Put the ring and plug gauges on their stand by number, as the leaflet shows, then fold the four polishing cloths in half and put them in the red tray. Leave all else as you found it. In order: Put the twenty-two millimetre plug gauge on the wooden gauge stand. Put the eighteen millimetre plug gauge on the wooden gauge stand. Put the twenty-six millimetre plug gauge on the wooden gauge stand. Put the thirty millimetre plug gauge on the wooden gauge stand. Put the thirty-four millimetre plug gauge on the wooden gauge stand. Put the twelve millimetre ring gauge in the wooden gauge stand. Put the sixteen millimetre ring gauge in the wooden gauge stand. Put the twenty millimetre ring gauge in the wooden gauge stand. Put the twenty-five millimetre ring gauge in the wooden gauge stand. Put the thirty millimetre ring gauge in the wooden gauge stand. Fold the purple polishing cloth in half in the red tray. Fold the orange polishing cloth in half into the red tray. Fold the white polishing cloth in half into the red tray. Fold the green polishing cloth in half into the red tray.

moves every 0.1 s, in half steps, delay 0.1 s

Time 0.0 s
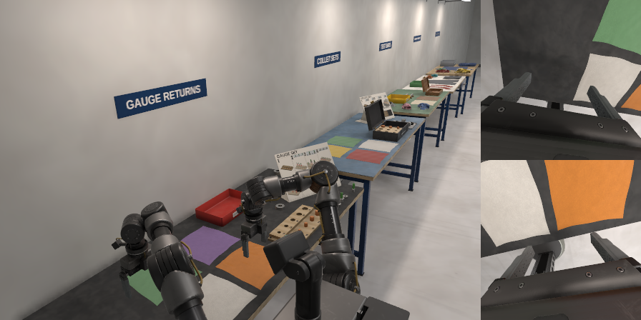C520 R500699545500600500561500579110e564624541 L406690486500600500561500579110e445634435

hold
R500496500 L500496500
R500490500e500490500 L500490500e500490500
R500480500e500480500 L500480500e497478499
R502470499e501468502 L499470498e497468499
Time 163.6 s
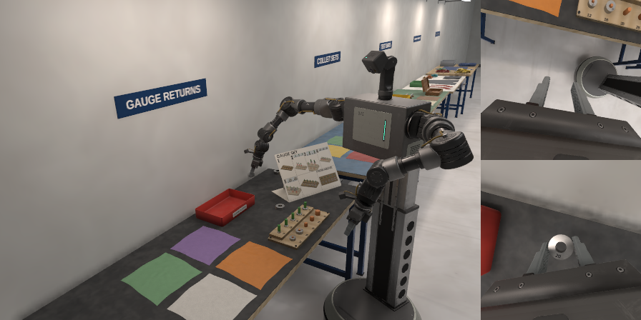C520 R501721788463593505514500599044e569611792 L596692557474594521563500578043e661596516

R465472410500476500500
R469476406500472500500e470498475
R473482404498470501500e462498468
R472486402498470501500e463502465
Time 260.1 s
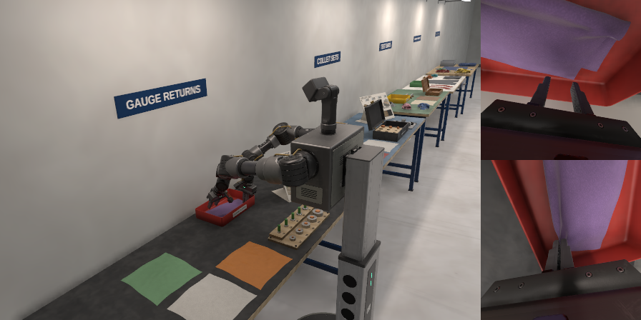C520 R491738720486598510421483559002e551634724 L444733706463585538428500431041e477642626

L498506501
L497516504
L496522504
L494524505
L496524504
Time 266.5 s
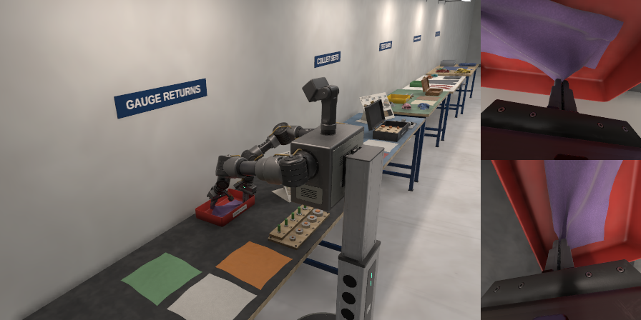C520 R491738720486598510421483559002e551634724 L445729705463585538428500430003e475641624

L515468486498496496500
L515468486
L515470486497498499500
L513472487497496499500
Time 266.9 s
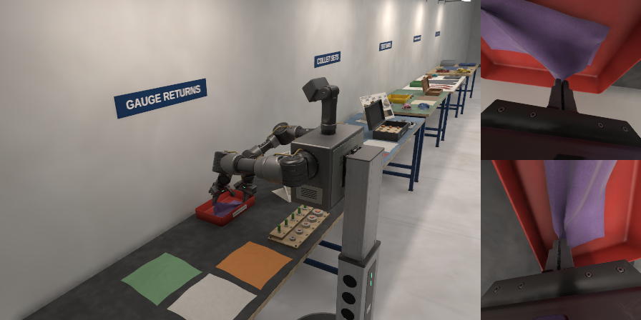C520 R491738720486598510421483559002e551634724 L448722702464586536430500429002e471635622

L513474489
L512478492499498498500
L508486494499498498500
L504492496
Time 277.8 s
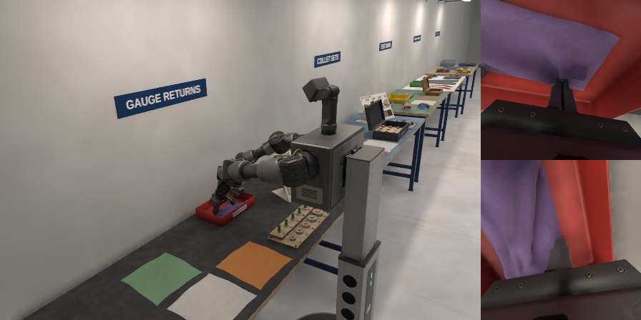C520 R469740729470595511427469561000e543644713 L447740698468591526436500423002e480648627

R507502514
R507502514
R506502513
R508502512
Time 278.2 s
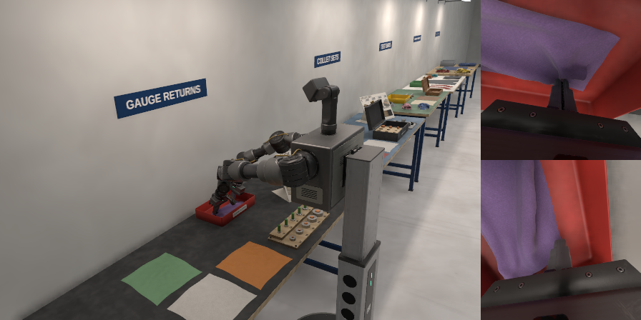C520 R470740732470595511427469561000e545643715 L447740698468591526436500423002e480648627

R508502512
R507502510
R504502507
R502502504
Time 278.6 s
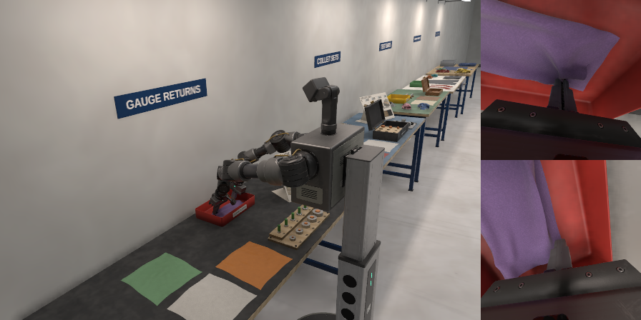C520 R472740734470595511427469561000e546643717 L447740698468591526436500423002e480648627

L500506500
R501502502
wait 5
L497504499499498498510
L496504496499498498512
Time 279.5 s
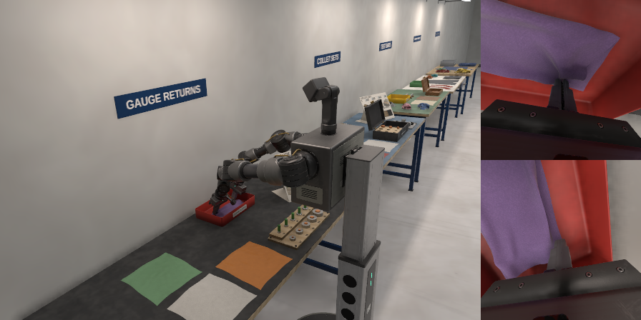C520 R472740734470595511427469561000e546643717 L447740698468591526436500423002e480648627

L495504494
L492502493498500501515
L494502492
L495502494500500500506
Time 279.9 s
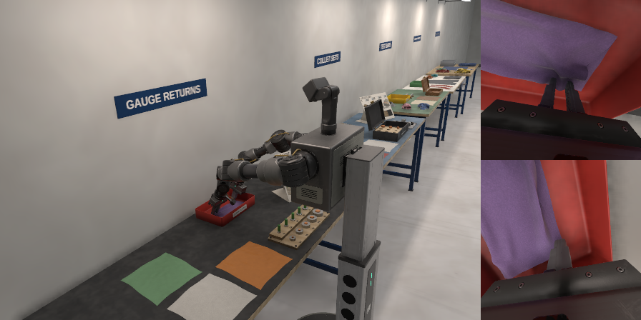C520 R472740734470595511427469561000e547643717 L446740698469591526437500422020e480648626

L495502494
L495502494500500500506
L495502494
L495502494500500500506
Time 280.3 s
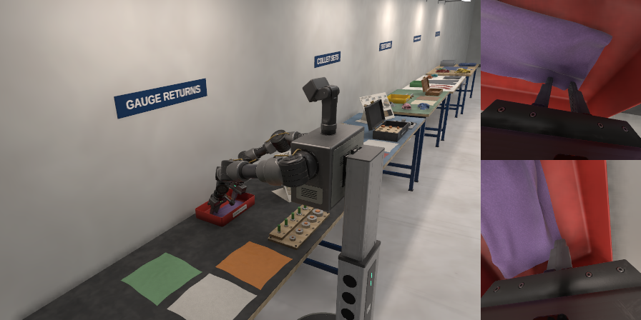C520 R472740734470595511427469561000e547643717 L445740696468591526437500423032e478647625

L493502495
L493502495
hold
hold
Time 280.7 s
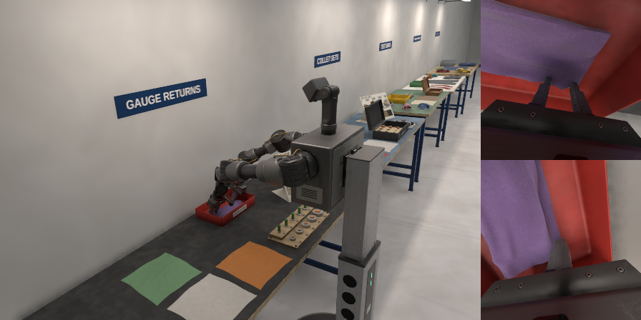C520 R472740734470595511427469561000e547643717 L445740695468591526437500423038e477647624

hold
R500500500
R500494500 L499496498
R500486500 L501486497
R502472499 L502472499
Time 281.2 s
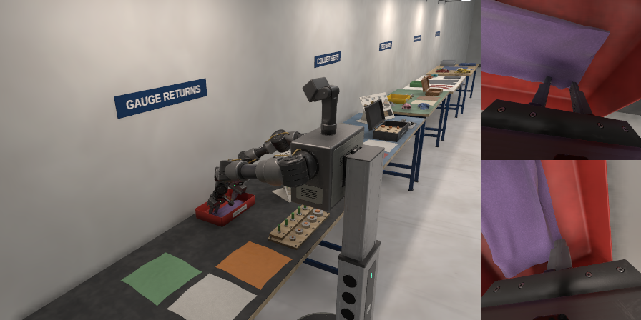C520 R473740734470595511427470561000e547643717 L444740695468591526437500423038e476647624

R506458495500500500510 L505460497500500500503
R513448489502500499500 L513450494500500500503
R519444484503500496523 L518444491500500500504
R523444480504500494500e508442516 L521442488e476448483
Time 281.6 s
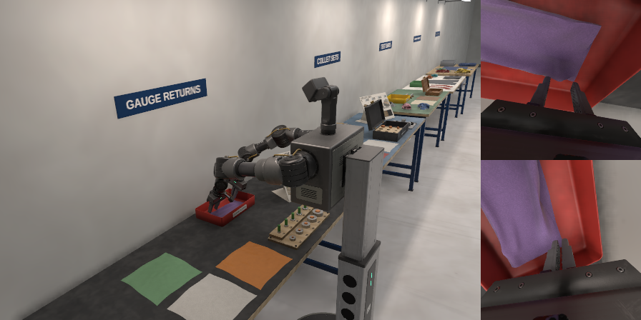C520 R474732733470595512427469561010e549636722 L445732694468591526437500422041e472641621

R529446477503500492512 L524444486
R529448477504500489500 L526446485
R527450478504500489508 L524450486499500498504
R523460480503500492500 L522458489
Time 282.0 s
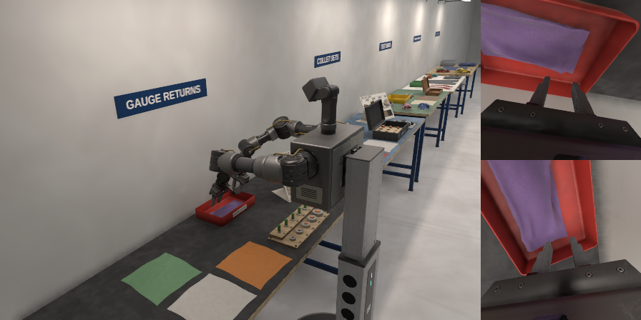C520 R479720729475596515425471560035e550625725 L450720691468591526437500422042e467631618

R519468484502500495503 L516466492
R513476489 L513476494
R508484494501500497500 L507484496
L504492498
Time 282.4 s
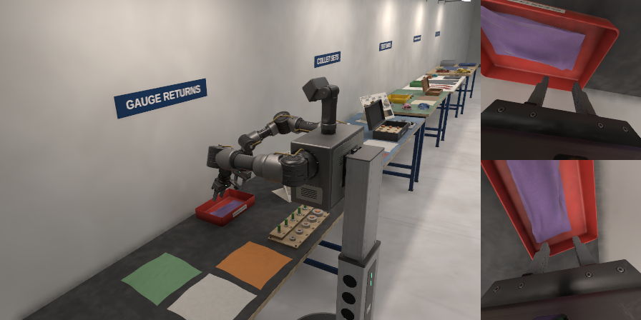C520 R483713725479596516424473560046e551618726 L454713690469591526437500422046e466626616

hold
hold
hold
hold
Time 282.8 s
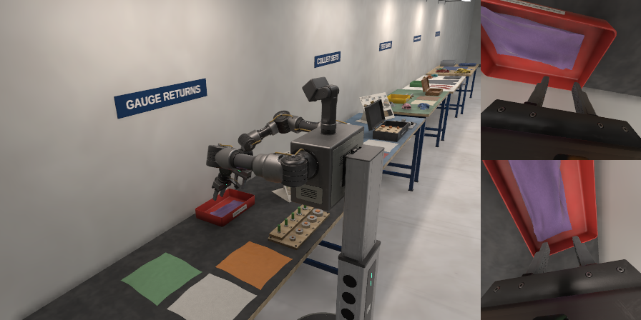C520 R484712725480597516424474560046e551618725 L454712689469591526437500422046e466625616

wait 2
B500500503
B500500513
B500500528
R498498496 L497500495 B500500544
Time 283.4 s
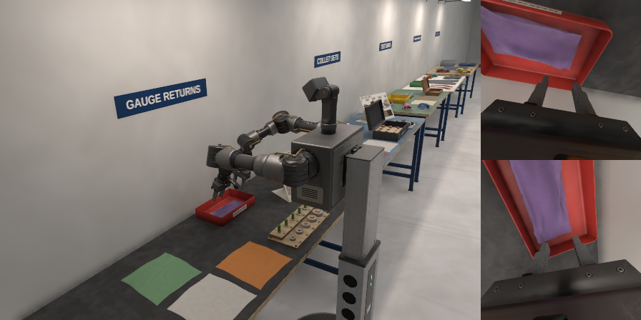C520 R481712723479597516423474558046e550618725 L453712686468591525439500421046e465625615

R496498493 B500500556
L496500493 B500500566
R498500496 B500500572
R499500498 B500500575
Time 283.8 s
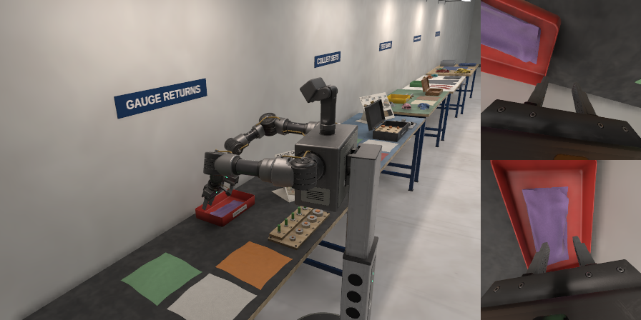C520 R461712701477597512414474544046e531618716 L439712660464591519453500412046e464625594

R502500499500498500500 B500500574
R502498499 B500500570
B500500565
B500500556
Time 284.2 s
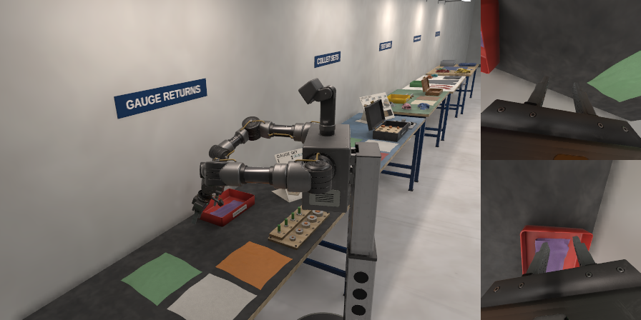C520 R442712670475597507406474524046e507618700 L430712626461591511473500404046e468625567

R501500502 B500500542
B500500528
R503500505 L501500506 B500500514
R502500508500502500500 L502500508
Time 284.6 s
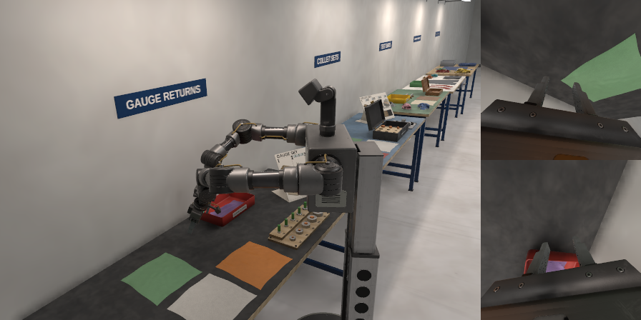C520 R435712653474597504404474513046e494618688 L427712607460591507484500401046e473625550

hold
R501500502
hold
hold
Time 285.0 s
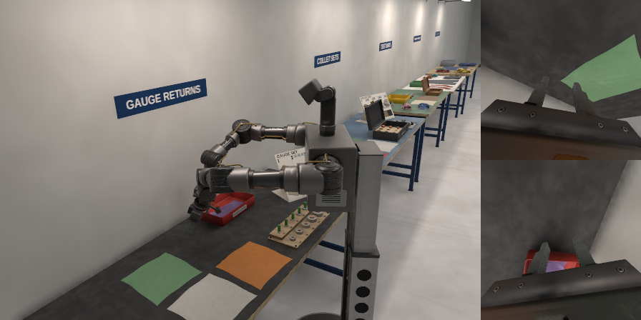C520 R435712653474597504404474514046e493618687 L428712608460591507484500401046e474625550

hold
hold
R511500495500502500500 L506500495499496498500
R522502487499504498500 L514502488501492497500
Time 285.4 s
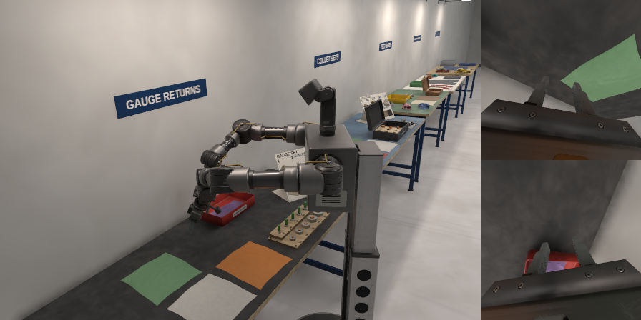C520 R435712653474597504404474514046e493618687 L428712608460592507484500401046e474625550

R537502475498508496500 L524504477504486494500
R551504464497512495500 L535506467503480492500
R566506454496514493500 L544506458504474489500
R579508448496516493500 L551508455505468487500
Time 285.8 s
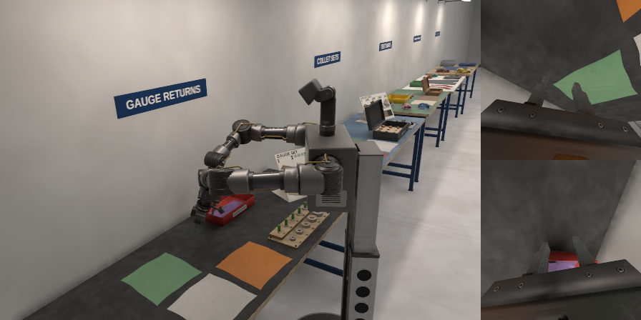C520 R444713647477597504405477521046e493618687 L434713603464593504496502400046e473626546

R584508445496518493500e495504480 L554508451505466487500e497500462
R583508443497518490500 L556508450505468487500e498484470
R584508445497518490500 L556508450505468487500e498474470
R584508445496518491500e495508485 L556508450504466485500e499480467
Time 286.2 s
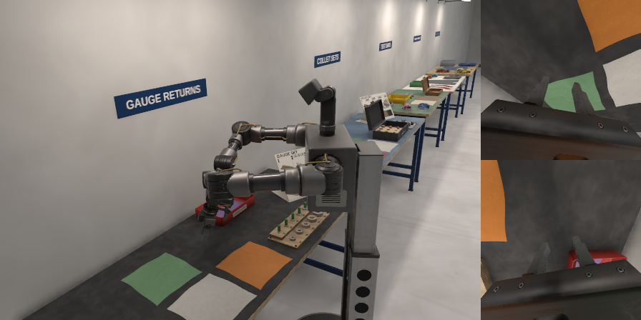C520 R464715634484599505408484535046e492620682 L446715591473596500523506403046e473624537

R584508445496518491500 L554510451504466485500
R584508445497518490500e495500453 L555510453504468485500e499486462
R582508441498518492500e494496447 L557510452505468487500e501484462
R583508443496518493500 L556506450505466487500
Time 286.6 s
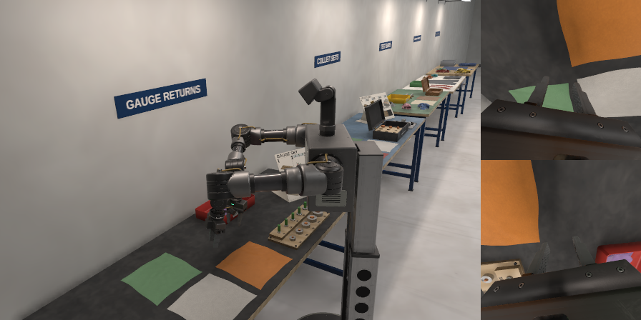C520 R481717623490599503413490547046e491621674 L458717581483599497546506411046e473622529

R586508444496518491500 L557508452505466484500
R582508446496518491500 L556508455505468484500
R582508446496518491500e499490436 L556510455505468487500e503510470
R581510447496518491500 L554510455503470487500e509512451
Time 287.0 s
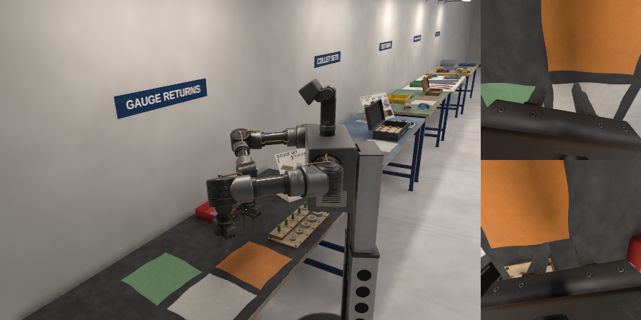C520 R496719612495600501418495557046e491624667 L468719572493600498564503423046e474623520

R574520450498514492500 L550520457504474489500e513524449
R561536456499510494500 L546536462505482491500
R540542469 L531542473
R527548482 L526548480499498498500
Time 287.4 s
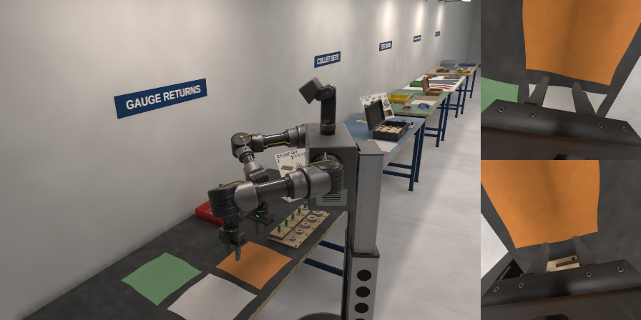C520 R511724602500600500424500565046e491626654 L478724564500600500576501435046e476627510

R515534490 L515536490
R510524493e504534494 L511524495
R506512495498500501500 L507510496
L504502498
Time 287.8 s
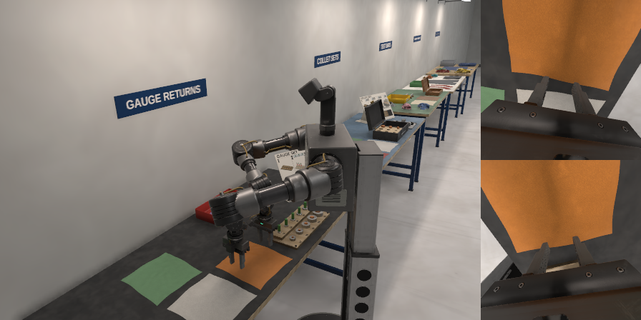C520 R514731600500600500424500565046e493634650 L481731562500600500576500435046e477634508

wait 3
L500500500
hold
hold
R501508502 L501510502500498500500
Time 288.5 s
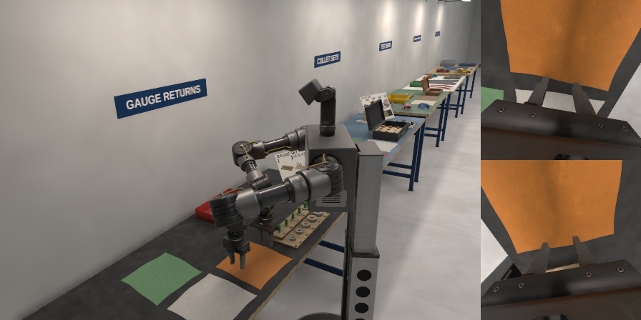C520 R514731600500600500424500565046e493636650 L481731562500600500576500435046e478634508

R500520504500498500500 L502520504
R498530505 L503530505502498499500
R498534505502498499500 L504534504502496499500
R497534504502498499500 L504534503e501518506
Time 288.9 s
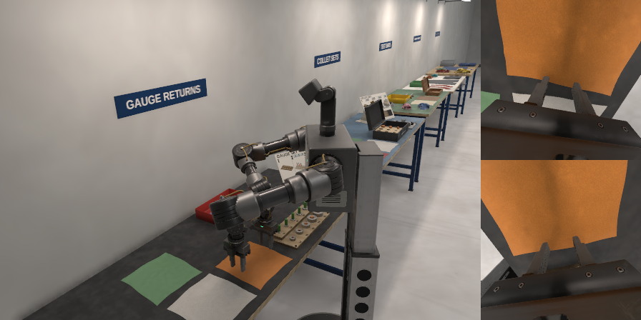C520 R514735601500600500423500564046e493639651 L482736562500600500577500436046e478637508

R499530503500498500500 L504530503
R501524502 L501524502
R501518502 L500518500
R500514500 L500514500
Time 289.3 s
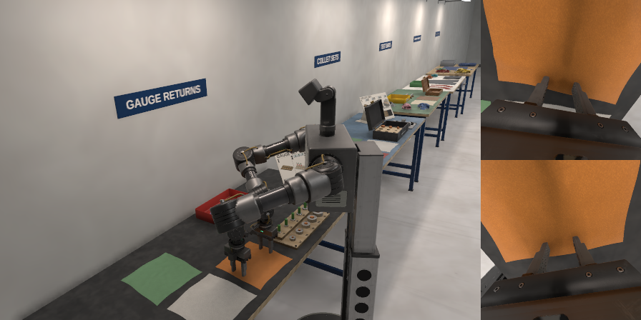C520 R514741601500600500423500563046e494643651 L482741563500600500578500437046e478641510

R500510500 L502512499
R500506500500500500497 L502508499500500500497
R500506500500500500496 L502508499500500500496
R500506500500500500508 L502508499500500500508
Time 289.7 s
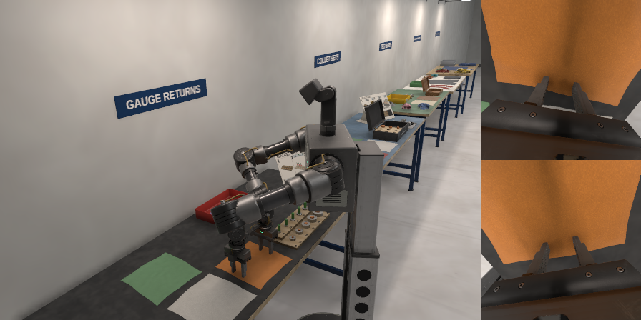C520 R514742601500600500423500563043e494645651 L482742563500600500578500437044e478642510

R500506500500500500497 L500508500500500500497
hold
hold
R498506501
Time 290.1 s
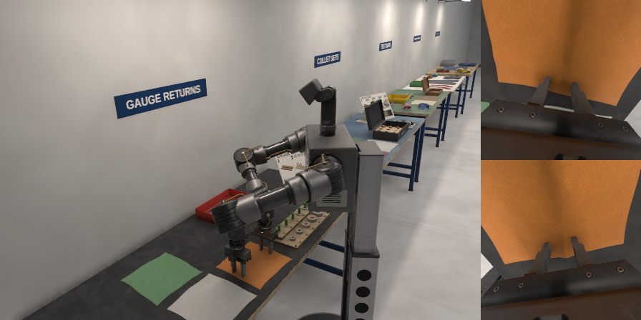C520 R514742601500600500423500563040e494645651 L482742563499600500578500437041e478642510

hold
hold
R498506501500500500497 L500508500502500499497
hold
hold
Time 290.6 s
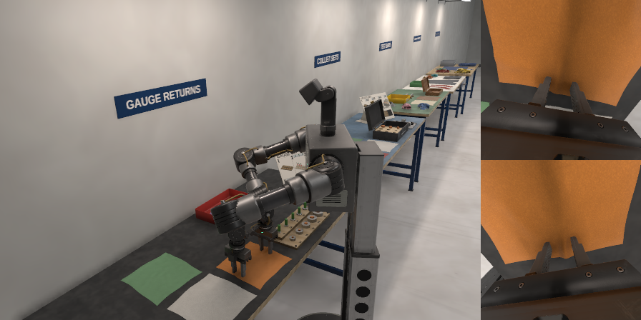C520 R514742601500600500423500563038e494645651 L482742563500600500578500437039e478642510

hold
R498506501500500500495 L500508500500500500496
hold
R498506501500500500496 L498508501502500499495
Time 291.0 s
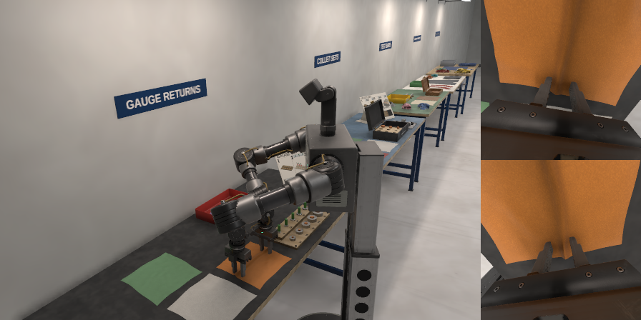C520 R514742601500600500422500563034e494645651 L482742563499600500578500437035e478642510

hold
hold
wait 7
R498504501500500500495 L500506500500500500495
hold
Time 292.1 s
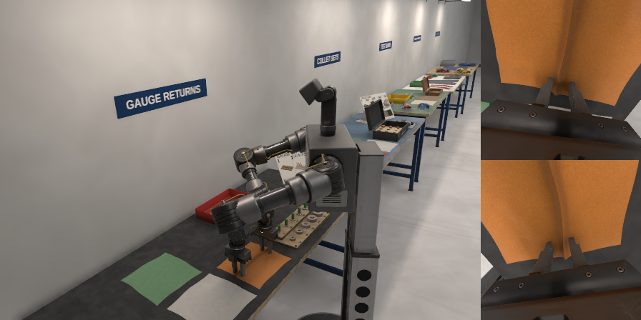C520 R514742601500600500422500563031e494645651 L482742563500600500578500437031e478643510

R498504501500500500493 L498504501500500500496
hold
hold
R498504501500500500495 L500504500502500499496
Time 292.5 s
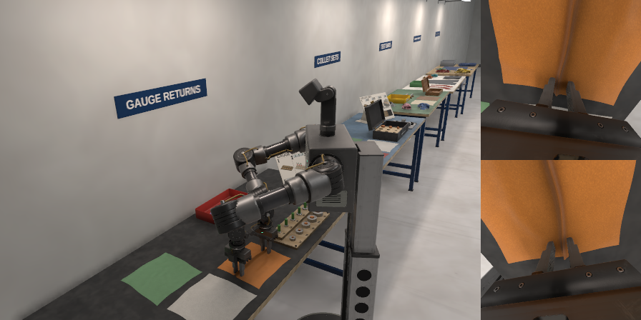C520 R514742601500600500422500563024e494645651 L482742563500600500578500437024e478642510

hold
hold
hold
R498504501500500500496 L499504498500500500496
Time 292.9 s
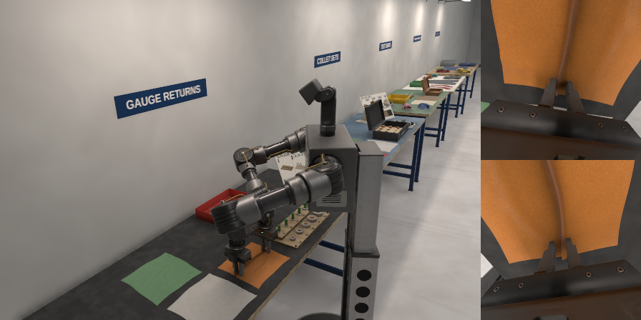C520 R514742601500600500422500563019e494645651 L482742563500600501578501437020e478643510

hold
hold
hold
R500504500500502500495 L499504498499500498495
hold
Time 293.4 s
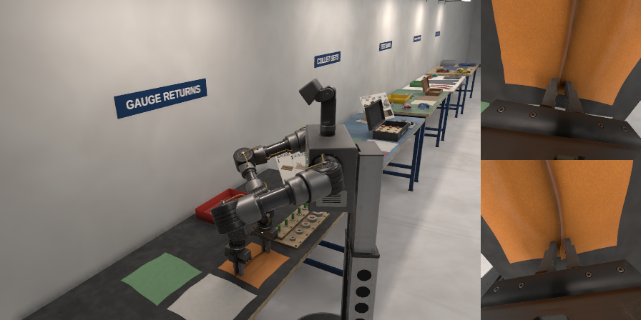C520 R514742601500600500422500563016e494645651 L482742563500600501578501437017e478643510

R500504500500500500500
hold
R500504500500500500497 L500504500500500500497
L500504500500500500506
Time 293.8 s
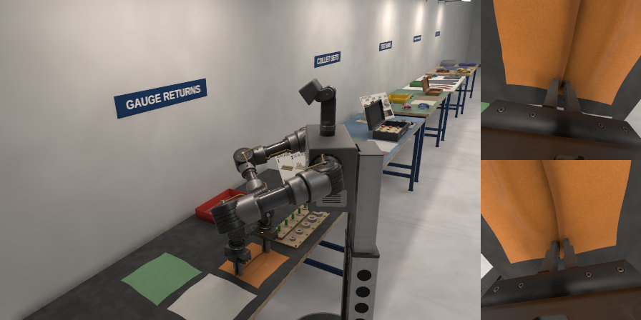C520 R514742601500600500423500563012e494645651 L482742563500600500578500437012e478642510

hold
hold
R500504500500500500497 L501504497500500500497
hold
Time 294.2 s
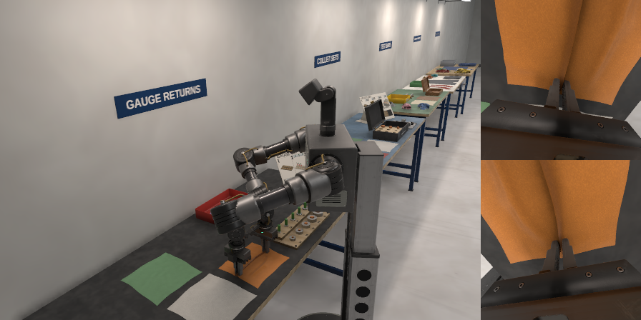C520 R513742601500600500423499563003e494645651 L482742563500600500578500437008e478642510

R502504499499500498505
hold
L501504497499500498505
hold
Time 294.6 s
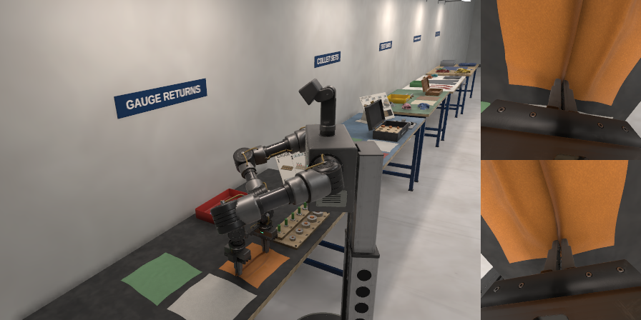C520 R513742601500600500423500563004e494645651 L482742563500600501578501437003e478642510

R500504500500500500497 L501504497500500500497
L501504497500500500497
hold
hold
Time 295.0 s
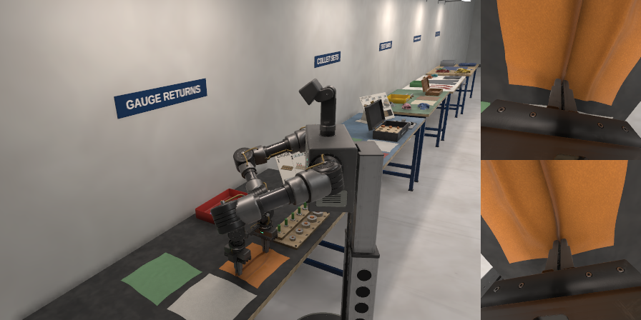C520 R513742601500600500423500563002e494645651 L482742563500600501578501437003e478643510

hold
hold
R502504499500500500504 L501504497499500498504
hold
hold
L501504497500500500500
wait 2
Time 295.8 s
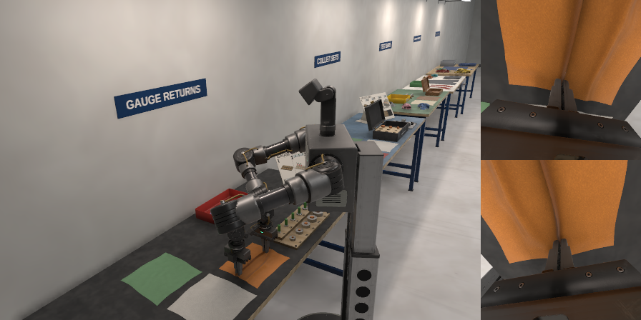C520 R513742601500600500422500563002e494645651 L482742563500600500578500437003e478642510

R500496500 L501498497
R500488500 L501490497
R500474500 L500474500
R499462503 L499460503
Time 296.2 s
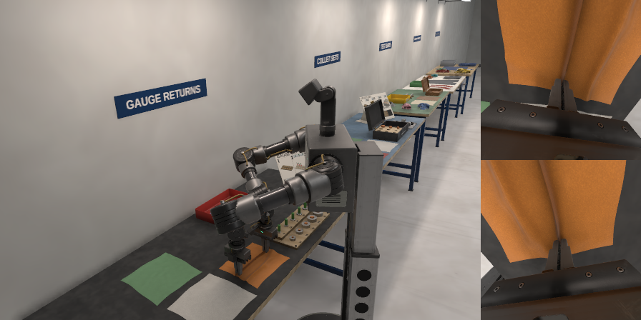C520 R513741601500600500423500563002e494643651 L482741563500600500578500437003e478641509

R499448503 L499446503
R497436504e492448502 L498438501
R497426504e492436502 L496426502
R497418504e493432504 L496418504e496432500
